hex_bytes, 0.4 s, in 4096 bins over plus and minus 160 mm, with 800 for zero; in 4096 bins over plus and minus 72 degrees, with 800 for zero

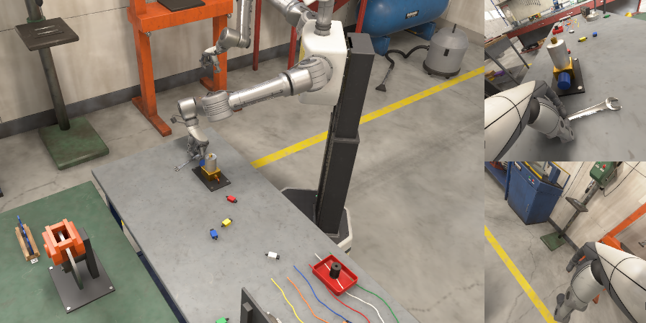R -130 1080 2041, 0 100 0, -79 0 61, 32, tips 14 18 123, 17 84 124, 7 47 80, -10 43 71. L -184 1291 1606, -23 96 -15, -81 -10 58, 0, tips 18 -42 122, 19 -64 123, 7 -48 71, -11 -45 63. Base. Camera 1299, 2 63 77, 100 -3 0

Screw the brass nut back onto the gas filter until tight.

800800800800800800B17800800800800800800800800800800800800A358C48AF84681C6D8FEE7FF7F17F6800800800800800800800800800800800800
